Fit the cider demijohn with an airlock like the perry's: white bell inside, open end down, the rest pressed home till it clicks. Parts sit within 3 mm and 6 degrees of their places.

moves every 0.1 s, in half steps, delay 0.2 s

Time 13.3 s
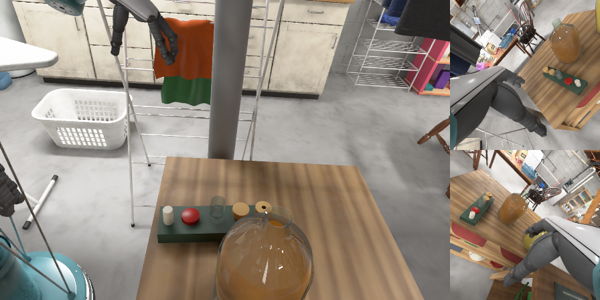C540 R427569310500600500598500481096t515488623i521606624m504606625e375542250 L461562401500600500402500519096t515512623i521394624m504394625e404550459

hold
Lm500502500
Li498500500m500519499
Li496500500m500544485
Li495500500m501556462
Lm502542456
Li498500500m502519468
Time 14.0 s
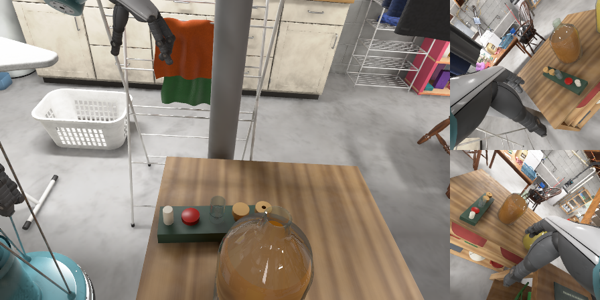C540 R427569310500600500598500481096t515488623i521606624m504606625e375542250 L461562401500600500402500519077t515512623i517395624m505447601e404550459

hold
Lm500502493
Lm500500495
L500500502492496501500
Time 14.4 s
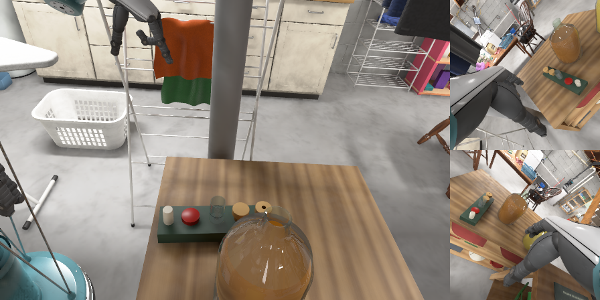C540 R427569310500600500598500481096t515488623i521606624m504606625e375542250 L461562401500600500402500519072t515512623i516395624m506457578e404550459

L499500504480490501500
L499500504472486499500
L499500506469486501500
L499502506467486501500
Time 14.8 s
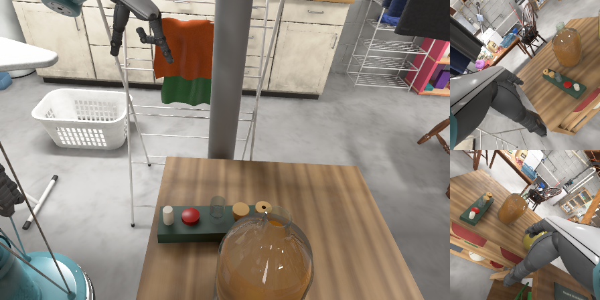C540 R427569310500600500598500481096t515488623i521606624m504606625e375542250 L461562401500599488401502512072t515512623i516395624m506456574e400552461

L499502504467484501500
L499502504469484501500
L499502504469486501500
L499502504470486499500
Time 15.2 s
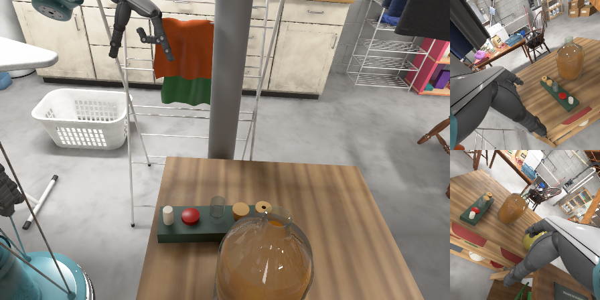C540 R427569310500600500598500481096t515488623i521606624m504606625e375542250 L461562401502594465400503501072t515512623i516395624m506456574e392556463

L499502504469486501500
L499504504467486501500
L499504504467484501500
L498502502478488500500
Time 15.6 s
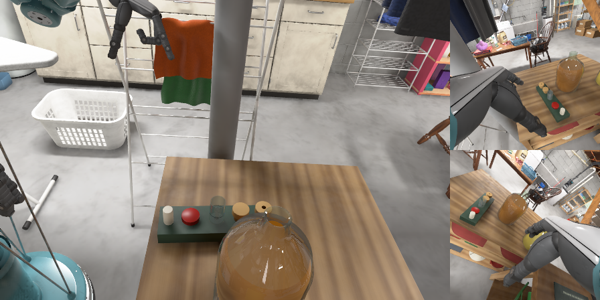C540 R427569310500600500598500481096t515488623i521606624m504606625e375542250 L461563401507583444401501490072t515512623i516394624m506456574e383561463

hold
L500500500
L502502500500500500500
hold
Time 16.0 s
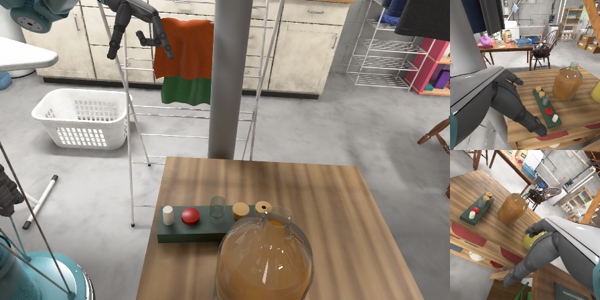C540 R427569310500600500598500481096t515488623i521606624m504606625e375542250 L461563401510577437401500484072t515512623i516394624m506456574e379563462

L500500500
B502502496
B507506485
B514512471
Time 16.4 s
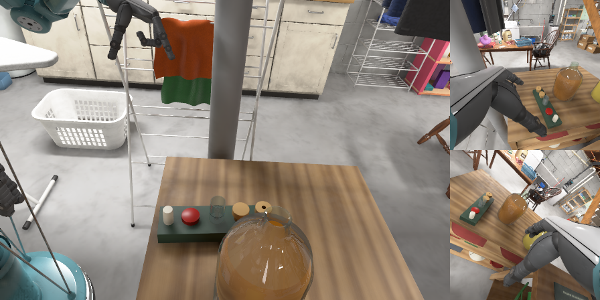C540 R427569309500600500598500480096t515488623i521606624m504606625e375542250 L462562400509577436401500485072t515512623i516394624m506456574e379564462

B520518458
B526523446
B530526438
B533528432
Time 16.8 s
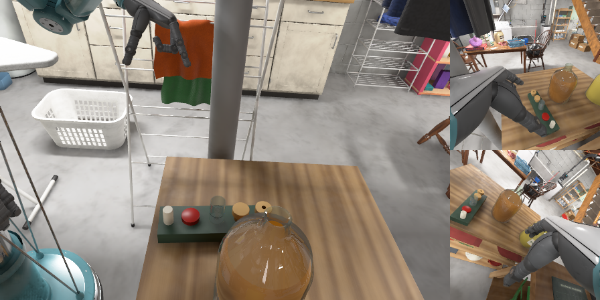C540 R430569304500600500594500466096t515488623i521606624m504606625e371542252 L478563389500577436400500500072t515512623i516394624m506456574e401564461

B534529430
B534529431
B532527434
B528524441
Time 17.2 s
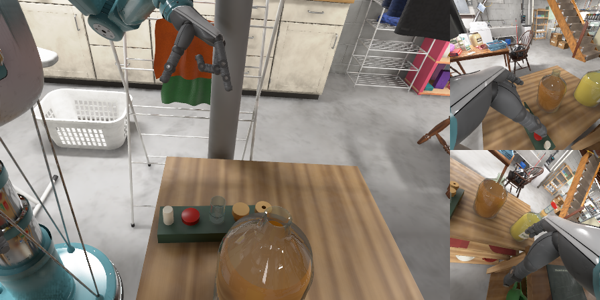C540 R434569295500600500585500447096t515488623i521606624m504606625e364542257 L498563367486577437402500521072t515512623i516394624m506456574e439564455

B523520451
B518515462
B511510476
B504504490
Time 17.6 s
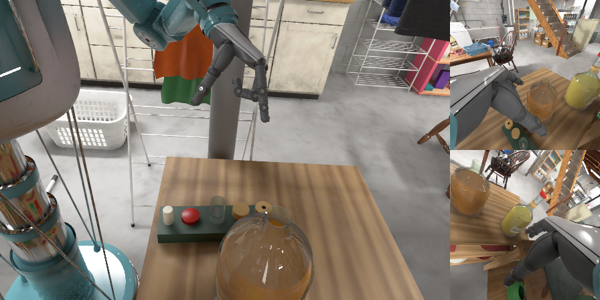C540 R435569288500600500576500435096t515488623i521606624m504606625e360542261 L509563351477577440406500535072t515512623i516394624m506456574e465563445

hold
hold
hold
hold
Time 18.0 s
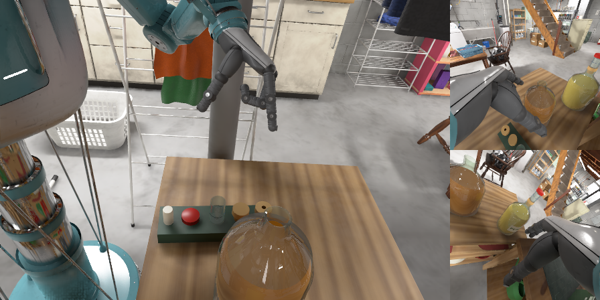C540 R434569288500600500576500435096t515488623i521606624m504606625e359542262 L508562350477577440407500536072t515512623i516394624m506456574e467563444

hold
hold
hold
hold
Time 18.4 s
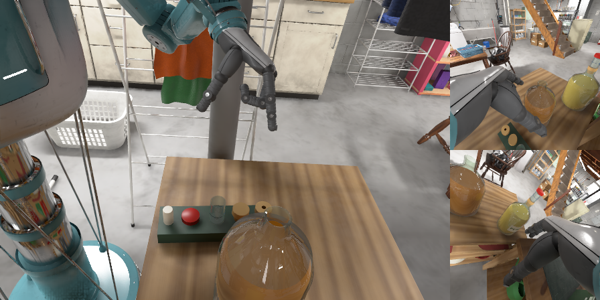C540 R434569288500600500576500435096t515488623i521606624m504606625e359542262 L509563350477577440407500536072t515512623i516394624m506456574e467564444

L505520505500498500500t500498501i500502501
L510538512500494500500t500493501i500507501
L510550516498482500500t500488501i500511501
L510552516498470500500t500487501i500512501
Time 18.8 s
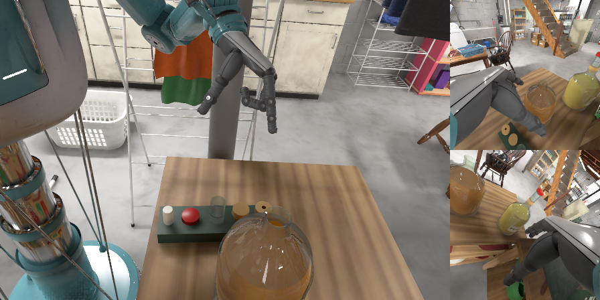C540 R434569288500600500576500435096t515488623i521606624m504606625e359542262 L510567351478577440406500534069t515511623i516397625m506456574e465564445

L508548513498464498500t500489500i499513500
L508542511498462498500t500495499i499513500
L506540511498462498500t500497498i500512500
L504538511498462500500t500493499i500505500
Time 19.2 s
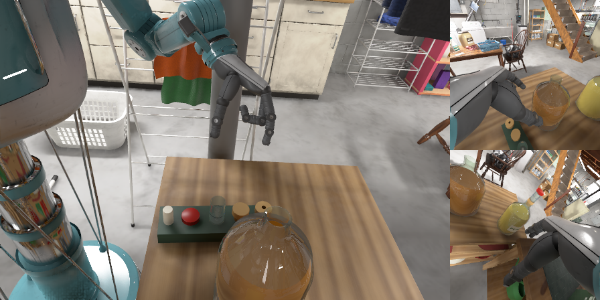C540 R434569288500600500576500435096t515488623i521606624m504606625e359542262 L512577354494576435400501510046t515496625i515414625m506456574e452571443

L504538511498462500500t500488500i500505500
L507538509500460498500t500495500i500506499e440522458
L507540509500460498500t501479498i502524496m500500497e456514469
L507540509498462500500t500498500i500501500m500501500e474506484
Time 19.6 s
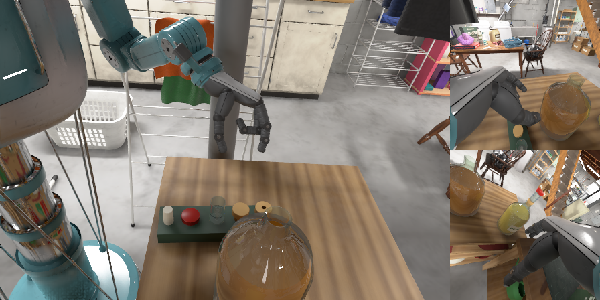C540 R434569288500600500576500435096t515488623i521606624m504606625e359542262 L514585356514575435402502481033t515487624i515422625m506456574e438577435

L506538511498462500500t500496500i500501501e486504488
L507538509498462498500t499505501i499488502m500500502e494504487
L507538509500462498500e501502484
L507538507498462498500e507502481
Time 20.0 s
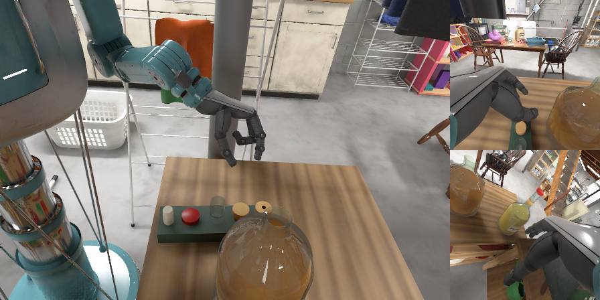C540 R434569288500600500576500435096t515488623i521606624m504606625e359542262 L516594358532574440411502454025t515482624i515427625m506457574e435578432

L507538507498462500500t500501500e513502480
L507538509498462500500e520502477
L507538509498462500500e524500476
L507538507498462500500e529498472
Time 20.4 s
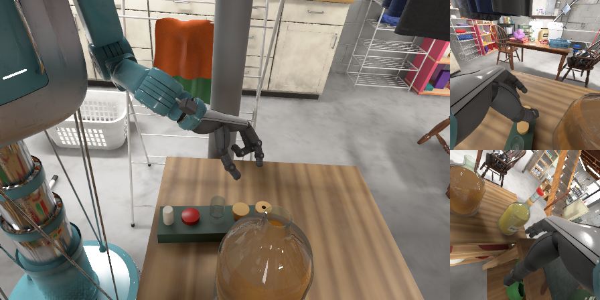C540 R434569288500600500576500435096t515488623i521606624m504606625e359542262 L518602361548573451427502431029t515483625i515423626m506457575e437578427

L509538508498462500500e534498467
L509540508498462500500e532498463
L507540507498462500500e518498452
L507538505498462500500e505498442
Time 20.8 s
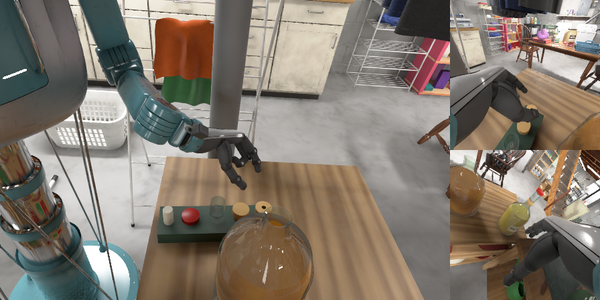C540 R434569288500600500576500435096t515488623i521606624m504606625e359542262 L521611363562571467453501412029t515483625i515423626m506456575e444578421

L507544505498462500500e502496436
L507554505500464500500e506494436
L505560505500476500500
L504560503500488500500
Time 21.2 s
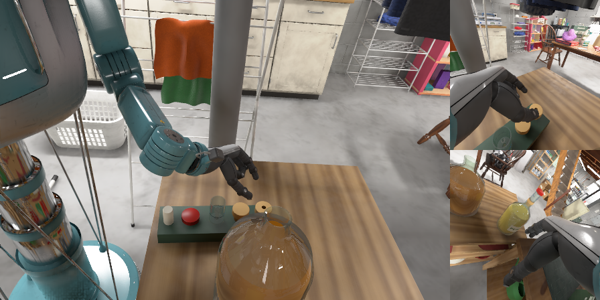C540 R434569288500600500576500435096t515488623i521606624m504606625e359542262 L523621365569571484478500403029t515483625i515423626m506456575e445577408

L500538502
hold
L498502500
hold
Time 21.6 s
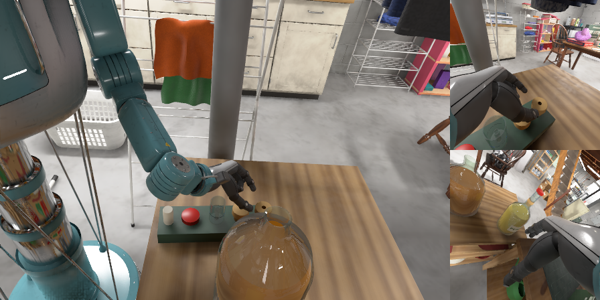C540 R434569288500600500576500435096t515488623i521606624m504606625e359542262 L523628365569571487481500402029t515483625i515423626m506456575e446576404

L502502500
L511510498500498500500
L521518495
L528524492
L529528495
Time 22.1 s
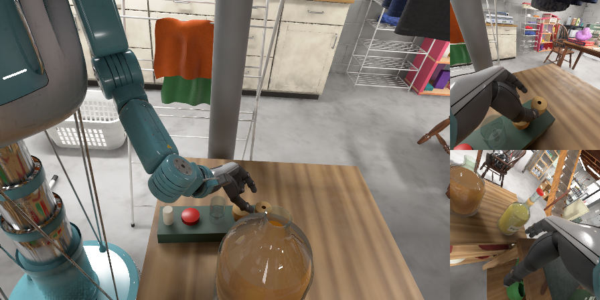C540 R434569288500600500576500435096t515488623i521606624m504606625e359542262 L526631365570571487482500402029t515483625i515423626m506456575e448575401

L527524494498500502500
L521518495
L511510498
hold
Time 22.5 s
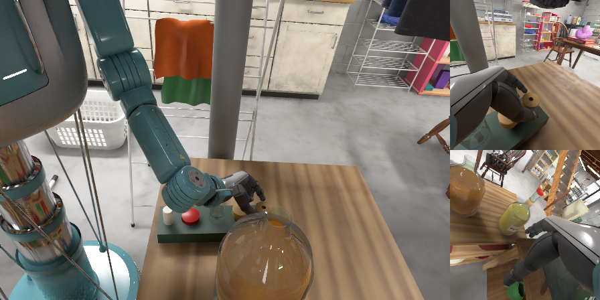C540 R434569288500600500576500435096t515488623i521606624m504606625e359542262 L531635364569571487482499402029t515483625i515423626m506456575e453572396

L500500500
hold
Lt500496500i500503500
Lt500494500i500506500
hold
Lt500495500i500506500
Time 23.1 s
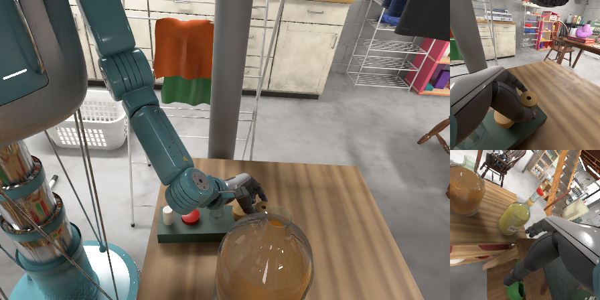C540 R434569288500600500576500435096t515488623i521606624m504606625e359542262 L531636364569571486481499402025t515481625i515425626m506456575e453572396

Lt500496500i500506500
Lt500498499i500504499m500500499
Lt500492498i501509498m500500497
Lt501485496i502514496
L500498500t501483496i502515496m500500497
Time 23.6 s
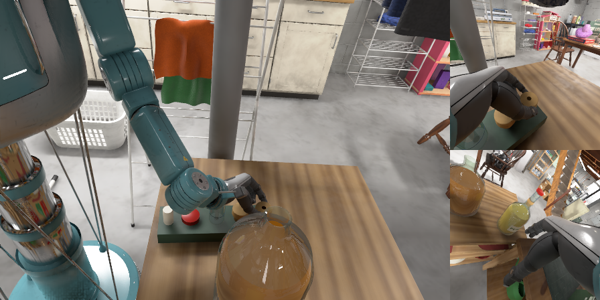C540 R434569288500600500576500435096t515488623i521606624m504606625e359542262 L531636364569571486481499402020t515478625i515429626m506456574e453572396

L500482500i502516496m500500497
L498462498m500500497
L498440488m500500497
L496422477500502500500m500500497
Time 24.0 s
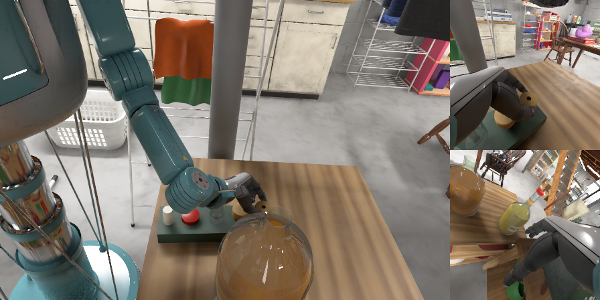C540 R434569288500600500576500435096t515488623i521606624m504606625e359542262 L531632363569571486481499402019t515477624i516430625m506456570e452573398

L495408469500512498500
L495400467500520498500m500500497e500506524
L494400461502528500500e506502523
L493402454502532500500t502484496m500500497e510500514
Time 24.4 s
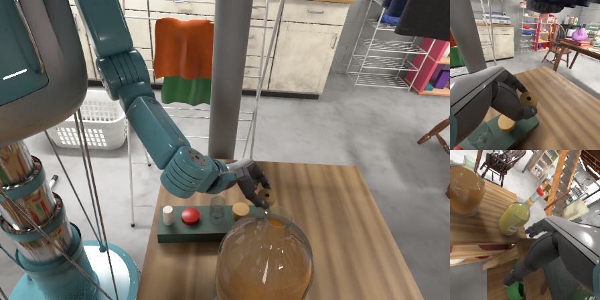C540 R434569288500600500576500435096t515488623i521606624m504606625e359542262 L530615358569571482476499403019t515477624i516430625m506456567e450575401

L491406446500532498500e512498504
L491410442500532498500e517494493
L492414436500532500500m500499499e519488483
L491418434500530500500e522486475
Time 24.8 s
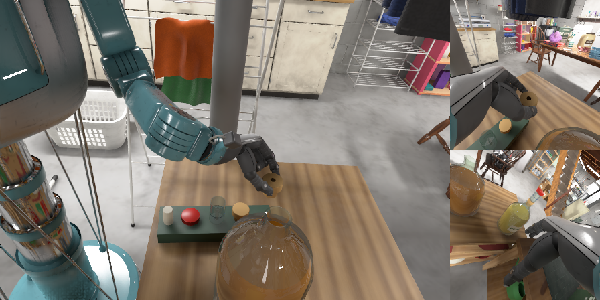C540 R434569288500600500576500435096t515488623i521606624m504606625e359542262 L528595347563571468454500411019t515477624i516430625m506456564e453574402

L489422431500526498500
L491428434500520500500
L491440444498512500500
L493456458
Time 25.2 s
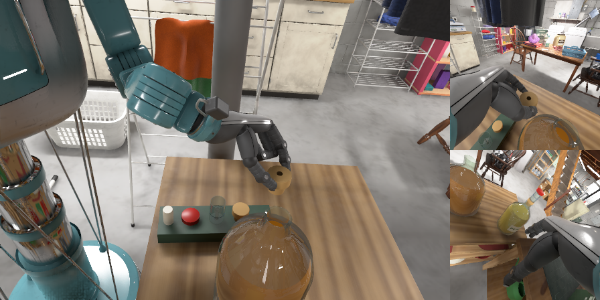C540 R434569288500600500576500435096t515488623i521606624m504606625e359542262 L526577333555571456437501422019t515477624i516430625m506455563e457570395

L496476477
hold
hold
hold
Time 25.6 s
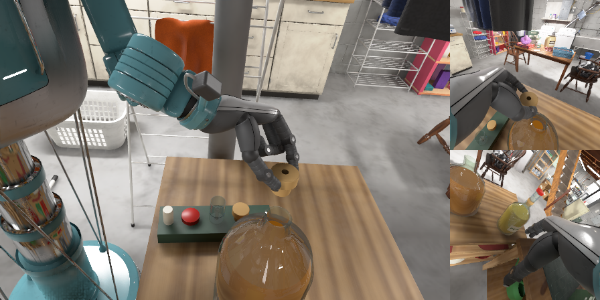C540 R434569288500600500576500435096t515488623i521606624m504606625e359542262 L524569325553571454434500425019t516477624i516430625m506455563e458568389

hold
L498504486
L497506471
L495506469e505486481
L494506473e512486488
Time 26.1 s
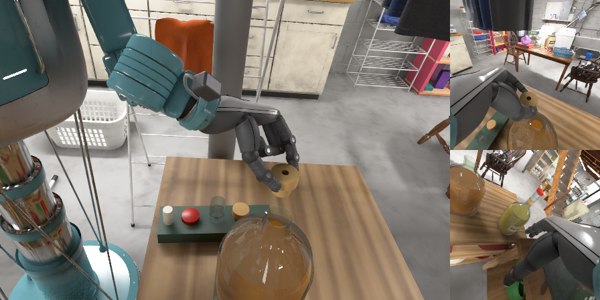C540 R434569288500600500576500435096t515488623i521606624m504606625e359542262 L524570322554571454434500424019t516477624i516430625m506455563e458567387

L497506481e512490490
L498506486e509492493
L498508489e507494495
L499508494
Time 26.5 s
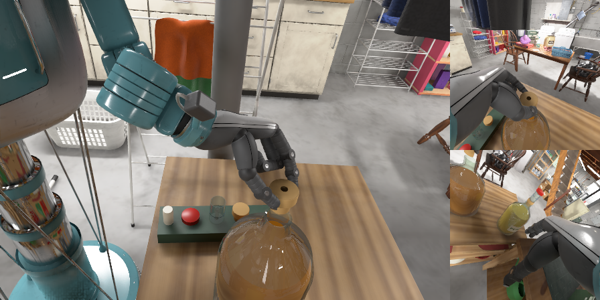C540 R434569288500600500576500435096t515488623i521606624m504606625e359542262 L523571318554571454435500424019t516477624i516430625m506455563e460564385

L498508498
L500510500
L500512500
L500512500
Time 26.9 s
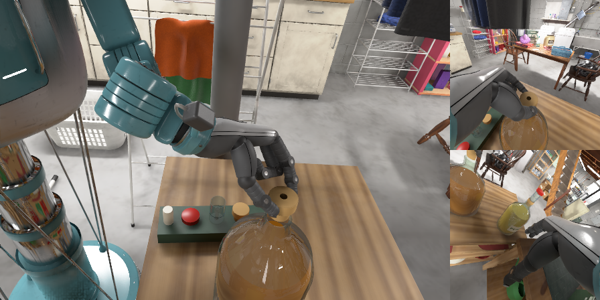C540 R434569288500600500576500435096t515488623i521606624m504606625e359542262 L523573316554571454434500424019t516477624i516430625m506455563e460564385

L500512500
L500510500
L500506500
hold
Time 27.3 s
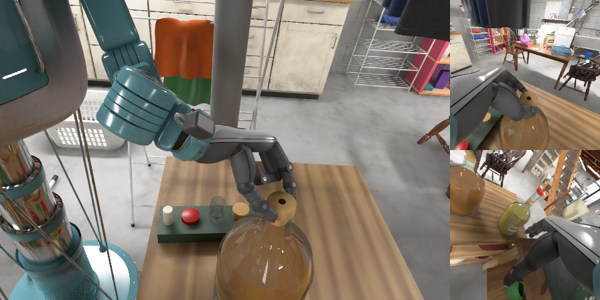C540 R434569288500600500576500435096t515488623i521606624m504606625e359542262 L523576316554570454434500425019t516477624i516430625m506455563e459565385

hold
Lt500492499i501508499
Lt499500500i500501500
Lt500501500i500499500
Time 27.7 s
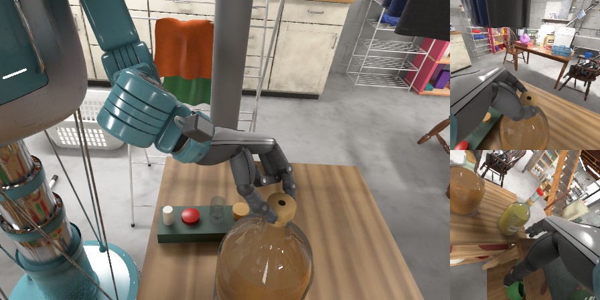C540 R434569288500600500576500435096t515488623i521606624m504606625e359542262 L523576316554570454434500424020t516477624i516430626m506455563e459565385

Lt500502500i500499500
Lt500502500i500498500
Lt500503500i500498500
Lt500505500i500494500m500501504
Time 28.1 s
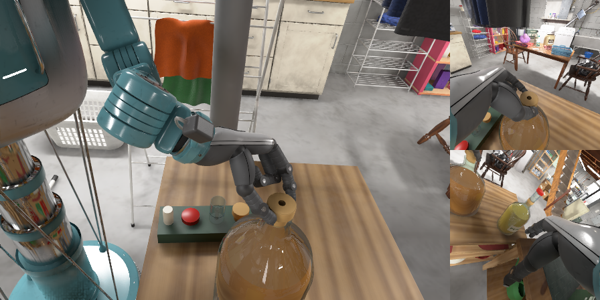C540 R434569288500600500576500435096t515488623i521606624m504606625e359542262 L523576316554571454434500424023t516479624i516428626m506455563e459565385

L500500500i500496500m500500506
Lt499502500m500500506
Lm500500506
L500492500t499500500m500501505
L500478500m500501504
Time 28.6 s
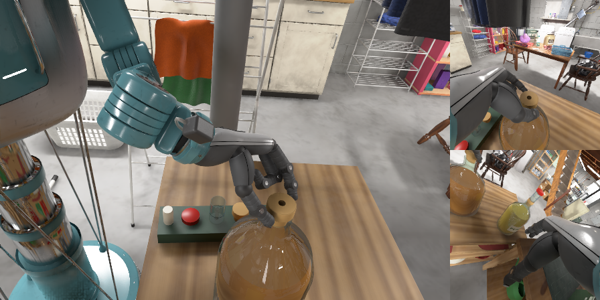C540 R434569288500600500576500435096t515488623i521606624m504606625e359542262 L523576316554571454434500424029t515483624i516423626m506456570e459565385

L498468498
L497468495
L488476488e508490487
L478490476e511486484
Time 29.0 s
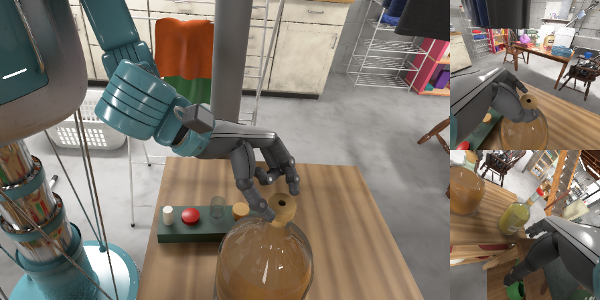C540 R434569288500600500576500435096t515488623i521606624m504606625e359542262 L523571316554571454434500425029t515484624i516423626m506457574e460564384

L474500473e507486485
L477506478e504490488
L486514488e507494495
L495524495e508498503
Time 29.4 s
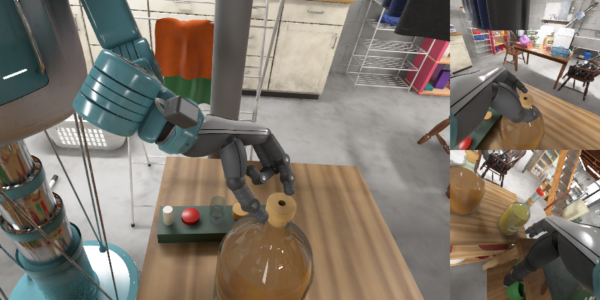C540 R434569288500600500576500435096t515488623i521606624m504606625e359542262 L518570311554570454435500424029t515484624i516423626m506457574e461561381

L498530498e501504506
L498532500
L498534502i499499500
L498532502
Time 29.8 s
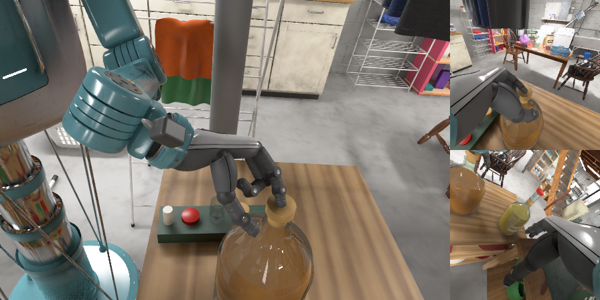C540 R434569288500600500576500435096t515488623i521606624m504606625e359542262 L517574310554570453435500424028t515484624i516424626m506457574e462562382

L498532502
hold
hold
Li496501499
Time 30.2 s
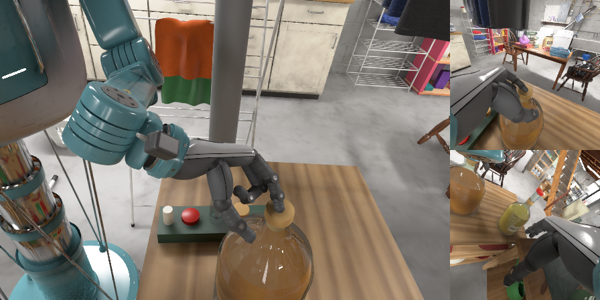C540 R434569288500600500576500435096t515488623i521606624m504606625e359542262 L517576310556569453435502424029t515484624i519422626m506457574e461562382

Li495501499
L502528502
L503528505i494502500
L503526505i494502500
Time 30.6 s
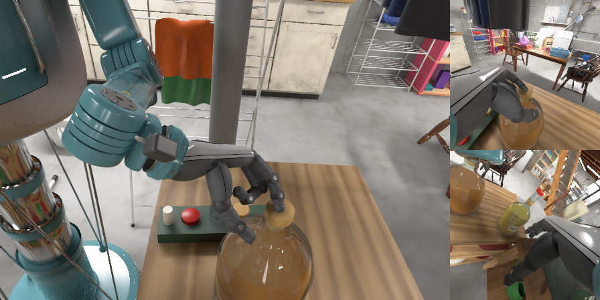C540 R434569288500600500576500435096t515488623i521606624m504606625e359542262 L517577310556569454434502424030t515484624i517421625m506457574e461563382

L501530504i494502500
L499532504i494501500
hold
Li493501500
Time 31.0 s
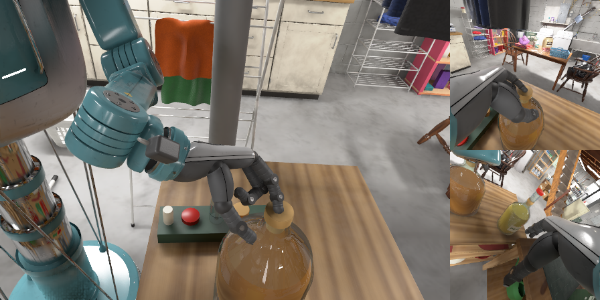C540 R434569288500600500576500435096t515488623i521606624m504606625e359542262 L517577311556568453434502425029t515484624i517423625m506457574e461563383

hold
hold
L500506500i493500500
L500480498i492500500
L500464498
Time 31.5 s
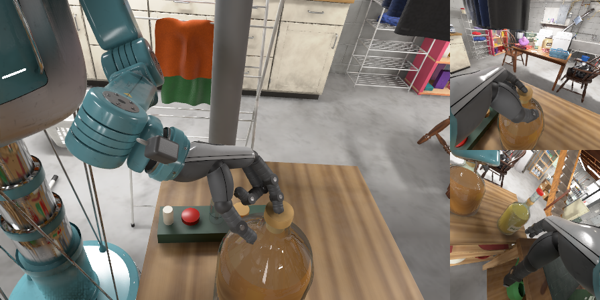C540 R434569288500600500576500435096t515488623i521606624m504606625e359542262 L517576311555570454434502425029t515484624i513423626m506457574e461563383

L498456500i496501499
L500472500i500501499
Li502501499
hold
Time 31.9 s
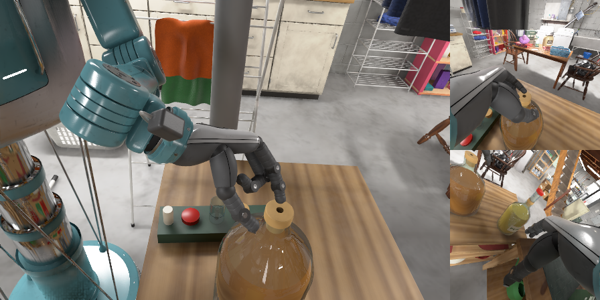C540 R434569288500600500576500435096t515488623i521606624m504606625e359542262 L517570310554570454434500425029t515484624i513423625m506457574e462561381

hold
L493510517t500498500i500502500e503508517
L486522534t500496500i500503500e500520535
L483534554t500498500i500501500e494532552
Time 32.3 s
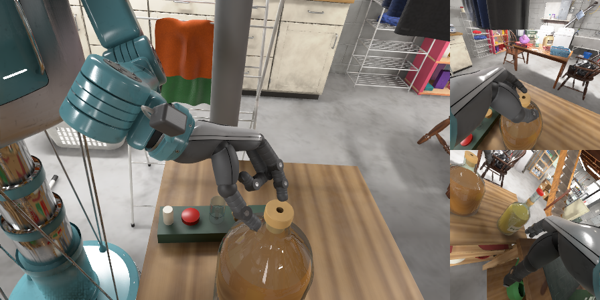C540 R434569288500600500576500435096t515488623i521606624m504606625e359542262 L517570312554571454434500424028t515483624i515424625m506457574e463561382

L477542567t500496500i500504500e489538567
L473550579502500500500t500501500i500500501
L470554582t500501500
L470560582t500501500i500499500
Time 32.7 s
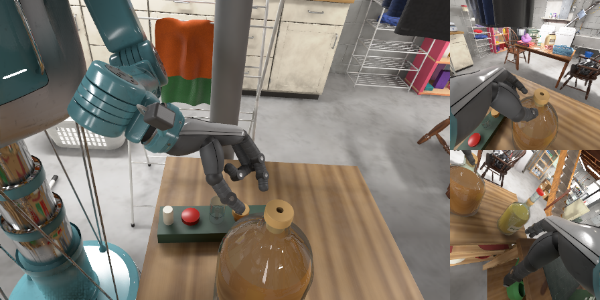C540 R434569288500600500576500435096t515488623i521606624m504606625e359542262 L512579325553571454434500425023t515480624i515427625m506457574e460569396

L471564580
L473568577e452526583
L474570575e452518581
L476574571500498500500e463508579
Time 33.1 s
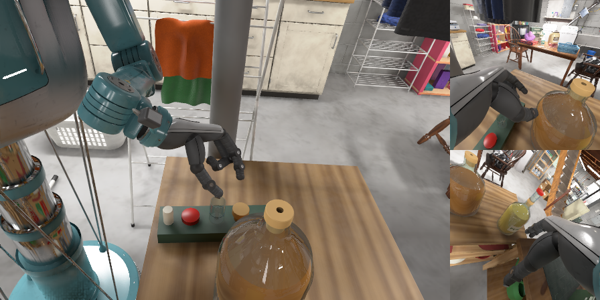C540 R434569288500600500576500435096t515488623i521606624m504606625e359542262 L505595345553571454434500425025t515481624i515426625m506457574e453576415

L477578567e472500574
L477582565e475498569
L475582565e478494561
L478584559e480494549
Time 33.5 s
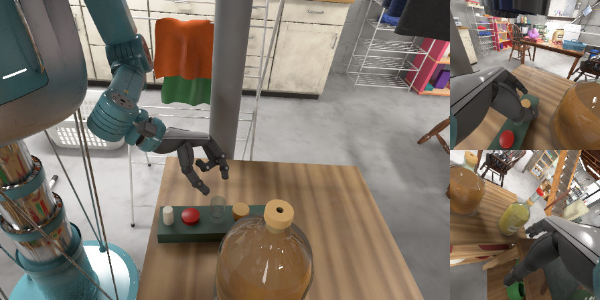C540 R434569288500600500576500435096t515488623i521606624m504606625e359542262 L500611359554571454435501424025t515481624i515426625m506457574e446576431

L484582548e482494534
L489576529e488498512
L496562513
L497536504
